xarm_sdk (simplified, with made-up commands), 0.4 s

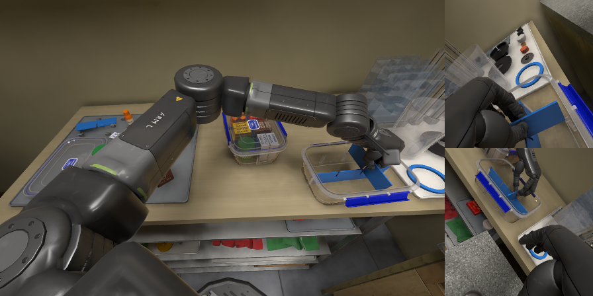R 460 -399 1021, 0 0 -100, 50 86 0, 96, tips 15 -12 123, 21 106 124, 4 106 125, -13 107 122, -28 104 102. L 561 -113 939, 11 -18 -98, -67 72 -21, 1, tips 15 -43 123, 21 -56 126, 4 -63 125, -13 -59 123, -28 -65 110. Base. Head 34 43. Camera 99 43 1342, 56 41 -73, 55 -83 -4
right.set_servo_cartesian([459.6, -398.9, 1021.0, 179.7, 0.0, 149.8])
right.set_gripper_position(850)
right.move_thumb(15.0, -12.1, 123.1)
right.move_index(21.1, 105.7, 124.2)
right.move_middle(4.0, 106.3, 125.3)
right.move_ring(-12.5, 106.7, 121.6)
right.move_little(-28.1, 104.4, 102.2)
left.set_servo_cartesian([561.3, -112.8, 938.6, -168.1, -2.5, -137.7])
left.set_gripper_position(12)
left.move_thumb(15.1, -42.7, 122.6)
left.move_index(20.7, -55.5, 125.6)
left.move_middle(4.1, -62.5, 125.1)
left.move_ring(-12.7, -58.8, 122.8)
left.move_little(-27.9, -65.2, 109.5)
base.move(0.0, 0.0, 0.0)
head.move(33.5, 43.0)

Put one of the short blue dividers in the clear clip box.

right.set_servo_cartesian([459.7, -398.8, 1021.1, 179.8, 0.0, 149.8])
right.move_thumb(14.9, -12.0, 123.1)
right.move_index(21.1, 105.6, 124.3)
left.set_servo_cartesian([561.4, -112.6, 932.7, -168.0, -3.4, -137.8])
left.set_gripper_position(0)
left.move_thumb(15.7, -50.4, 120.0)
left.move_index(20.3, -48.3, 123.0)
left.move_ring(-12.6, -58.0, 121.9)
left.move_little(-27.8, -65.6, 109.5)
base.move(-0.2, 0.1, 0.0)
